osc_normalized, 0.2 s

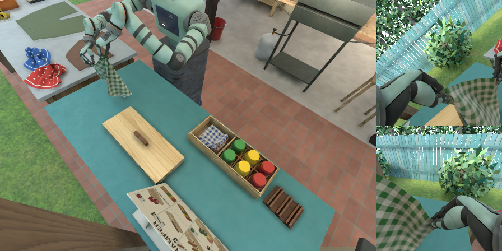R 613 -64 992, 8 66 -75, 99 -16 -4, 0, tips 13 35 105, 18 42 105, 3 39 105. L 592 89 1119, 13 -11 -99, -99 -1 -13, 0, tips 13 -35 104, 19 -45 105, 3 -40 104. Base. Camera 883 836 1646, -44 -33 -83, -68 73 7

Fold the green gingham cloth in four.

[0.003, -0.064, 0.051, -0.176, -0.005, 0.049, 1.00, 0.000, 0.000, 0.000, 0.000, 0.000, 0.000, 0.000, 0.000, 0.000, 0.024, 0.024, -0.048, 0.023, 0.012, 0.000, 1.00, 0.000, 0.000, 0.000, 0.000, 0.000, 0.000, 0.000, 0.000, 0.000, 0.000, 0.000, 0.000]
